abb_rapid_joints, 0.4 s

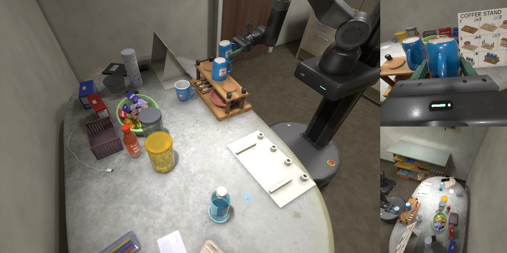R joints 57 61 114 -57 -76 5, 464 -348 193, 98 -1 -20, -1 -100 0, 77. Torso joints 514. Base. Camera 1053 553 748, -25 -64 -73, -91 41 -5
MoveAbsJ [56.6,60.9,113.7,-57.3,-75.6,4.7], vmax, fine, tool0;
g_MoveTo 77.0;
Set_torso [513.8];
Set_base [0.0,0.0,0.0];

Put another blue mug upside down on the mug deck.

MoveAbsJ [49.8,66.8,106.6,-49.9,-83.4,5.2], vmax, fine, tool0;
g_MoveTo 67.0;
